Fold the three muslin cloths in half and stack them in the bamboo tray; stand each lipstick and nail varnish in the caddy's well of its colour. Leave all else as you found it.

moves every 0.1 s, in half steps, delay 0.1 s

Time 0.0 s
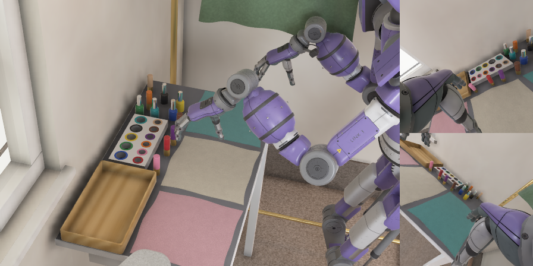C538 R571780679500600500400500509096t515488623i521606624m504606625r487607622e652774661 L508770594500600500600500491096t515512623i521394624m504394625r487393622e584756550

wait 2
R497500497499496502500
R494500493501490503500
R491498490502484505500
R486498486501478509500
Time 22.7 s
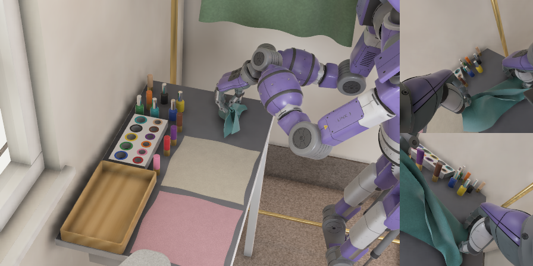C538 R535808686500600500403500526031t515524624i521570625m504570625r487570622e632771675 L531782645501600500596499473000t518452621i519440626m504448624r488450622e581754570

R500506500
Rt501499500
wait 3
Rt500504501i500495500m500495500r500494500
hold
Ri500495500m500494500r500494500
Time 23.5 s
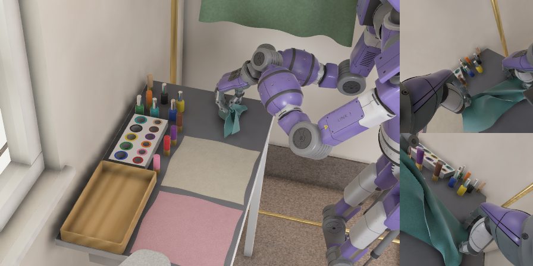C538 R535808686500600500403500526030t515524624i521569625m504569626r487569622e632771675 L531782645501600500596499473000t518452621i519440626m504448624r488450622e581754570

Rt500507500i500495500m500494500r500494500
Rt501508499i500495500m500494500r500494500
R499504502t501503499i500495500m500494500r500494500
Ri500495500m500494500r500494500
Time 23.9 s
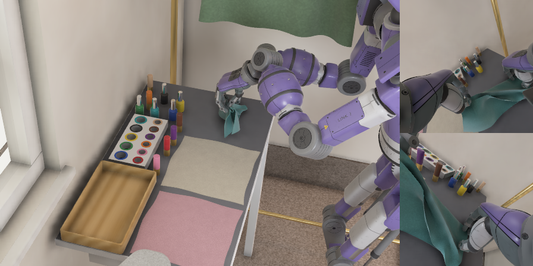C538 R535808686500600500403500526022t514525625i521563625m504562626r487562622e632771675 L531782645501600500596499473000t518452621i519440626m504448624r488450622e581754570

Ri500495500m500494499r500494500
R500504500i500495500m500494500r500494500
Ri500495500m500494500r500494499
Ri500494500m500495500r500494499
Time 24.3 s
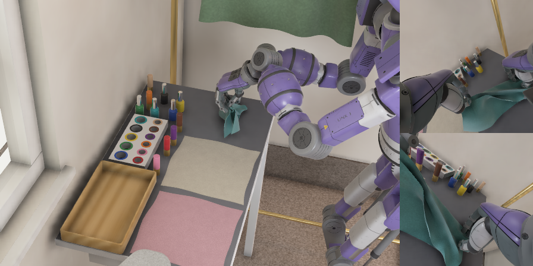C538 R535808686500600500403500526014t515526625i521557626m504554625r487553622e632771675 L531782645501600500596499473000t518452621i519440626m504448624r488450622e581754570

Ri500494499m500494499
R500506500i500493499m500495499
Rt500506499i499497499m500499499
Rt501511498i499496499m500499499
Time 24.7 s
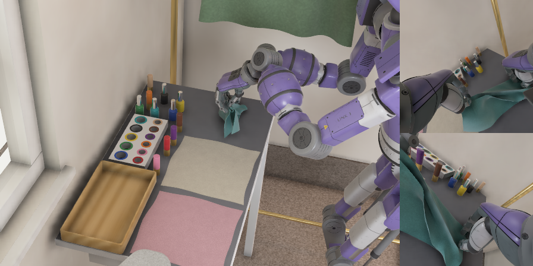C538 R535808686500600500403500526008t515526625i522551625m504548626r487548621e632771675 L531782645501600500596499473000t518452621i519440626m504448624r488450622e581754570

Rt501516497i499494498m500497499
Ri499493497m500496498
Rt501513497i499493497
R503506499i499493497m501496498
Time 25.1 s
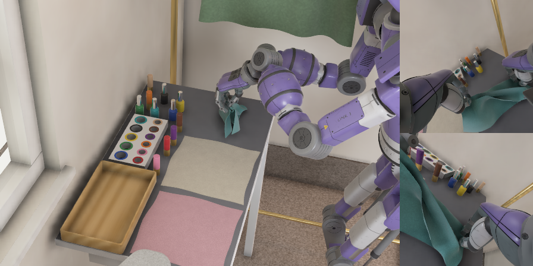C538 R535808686500600501403500526000t515533624i521549625m504547625r487547621e632771675 L531782645501600500596499473000t518452621i519440626m504448624r488450622e581754570

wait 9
R502508501
hold
R502506501
hold
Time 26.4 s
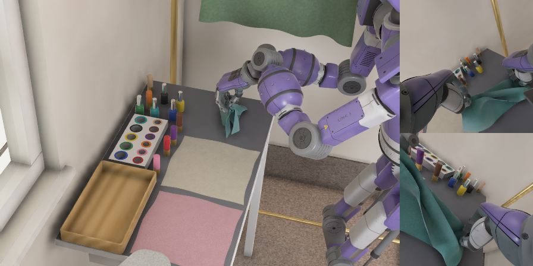C538 R535808686500600500403500526000t515534624i520549625m504547625r487547621e632771675 L531782645501600500596499473000t518452621i519440626m504448624r488450622e581754570

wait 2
R500498500
R497490501
R492484505
R486482508
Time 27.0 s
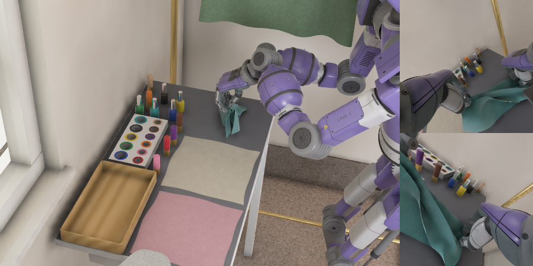C538 R535807686500600500403500526000t515534624i520549625m504547625r487547621e632771675 L531782645501600500596499473000t518452621i519440626m504448624r488450622e581754570

R482486514
R476490519498500499500
R473494522
R473496520
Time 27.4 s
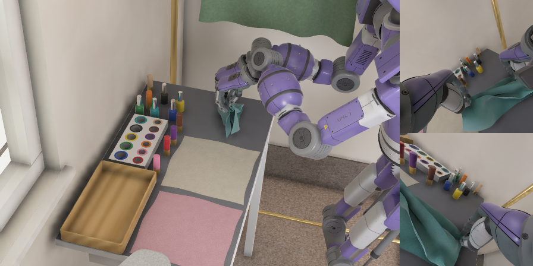C538 R530804689500600500403501526000t515534624i520549625m504547625r487547621e628770677 L531781645501600500596499473000t518452621i519440626m504448624r488450622e581754570

R479498516
R485498511
hold
R499500504
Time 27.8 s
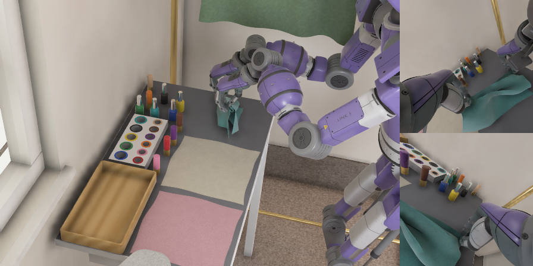C538 R526804692500600500403501526000t516534624i520549625m504547625r487547621e623769679 L531782645501600500596499473000t518452621i519440626m504448624r488450622e581754570

hold
hold
R499502502 L499504502
R496500505 L500508504
R495500509 L502512507
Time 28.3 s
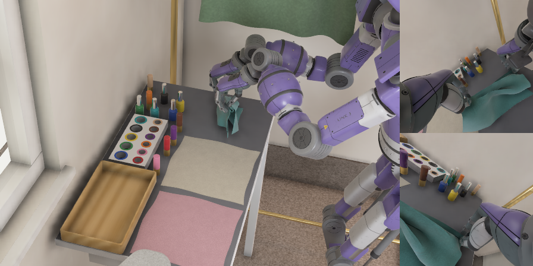C538 R526804692500600500403500526000t516534624i520549625m504547625r487547621e623768679 L531782645501600500596499473000t518452621i519440626m504448624r488450622e581754571

R494500511 L501516509
R493500512 L502520511
R492498514 L502522511500498500500
R492500514 L502522511
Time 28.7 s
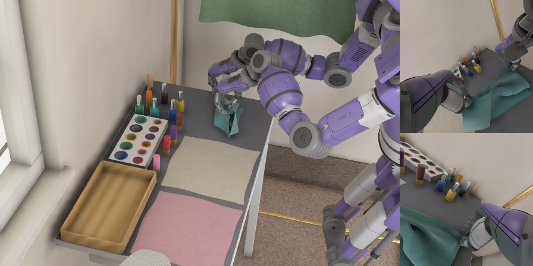C538 R525804694500600500403500526000t516534624i520549625m504547625r487547621e621768680 L531785647501600500596499473000t518452621i519440626m504448624r488450622e582754572

R491500514502500501500 L502524511
R491498514 L502522511e500500504
R491498514 L502522511e495496502
R493500512 L500518511e493494502
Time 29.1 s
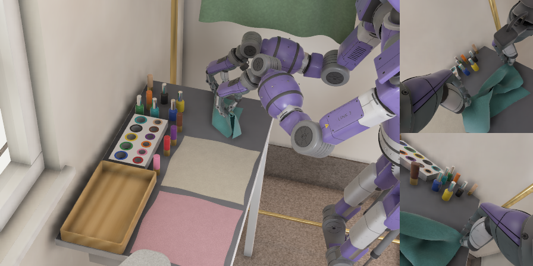C538 R523804697500600500403500526000t515534624i520549625m504547625r487547621e620767681 L532790650501600500597499474000t518452621i519440626m504448624r488450622e583755574

R494500511 L501518509e493494502
R496500509 L502512507e491492501
R498498506 L500508504e492492499
Le494494498
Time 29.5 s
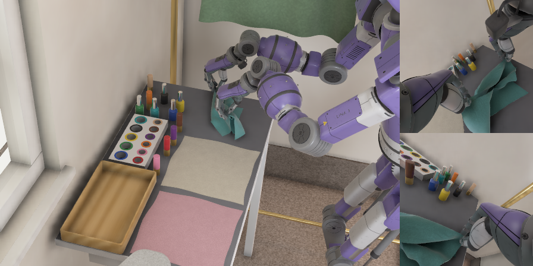C538 R522804700500600501403500526000t515534624i520549625m504547625r487547621e618766683 L532793651501600500597499474000t518452621i519440626m504448624r488450622e581753574

L500502500
R500502500
hold
hold
